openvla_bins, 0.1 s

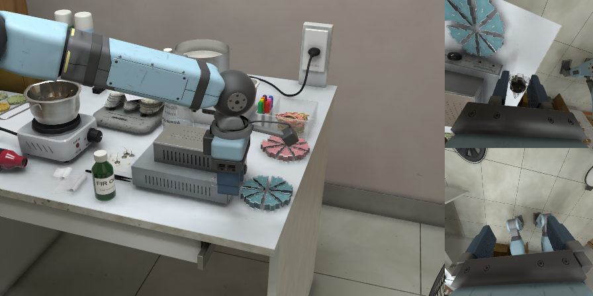R 207 294 286, 0 87 50, 7 50 -86, 94. L 15 59 978, -1 87 50, -20 49 -85, 36. Camera 628, 0 -87 -50

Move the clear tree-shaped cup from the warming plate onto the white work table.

128 128 128 128 128 128 255 129 138 131 128 128 128 93
